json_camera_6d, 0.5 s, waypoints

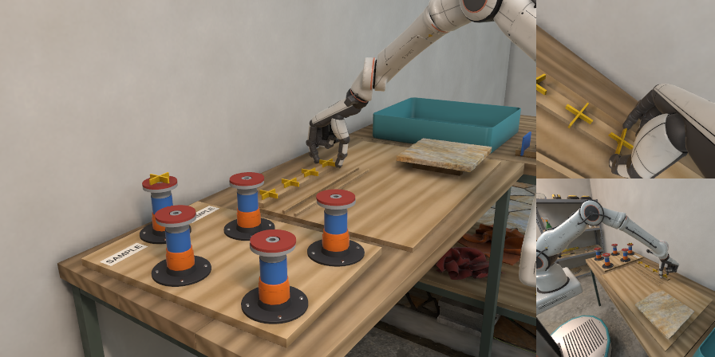R 178 -57 1591, 3 94 34, -80 -18 57, 32, tips 21 30 177, 21 105 178, 9 62 106, -14 57 94, -30 55 84. Base. Camera 1355, -4 -94 -34
{"arm": {"position": [0.178, -0.057, 1.591], "rotation": [-0.600, 0.286, -0.747, -0.799, -0.178, 0.574], "gripper": 0.032, "thumb": [0.021, 0.030, 0.177], "index": [0.021, 0.105, 0.178], "middle": [0.009, 0.062, 0.106], "ring": [-0.014, 0.057, 0.094], "little": [-0.030, 0.055, 0.084]}, "base": [0.000, 0.000, 0.000]}

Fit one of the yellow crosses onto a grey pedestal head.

{"arm": {"position": [0.177, -0.069, 1.587], "rotation": [-0.593, 0.294, -0.750, -0.804, -0.174, 0.568], "gripper": 0.016, "thumb": [0.022, 0.041, 0.175], "index": [0.023, 0.092, 0.176], "middle": [0.009, 0.062, 0.097], "ring": [-0.014, 0.057, 0.087], "little": [-0.029, 0.057, 0.078]}, "base": [0.000, 0.000, 0.000]}
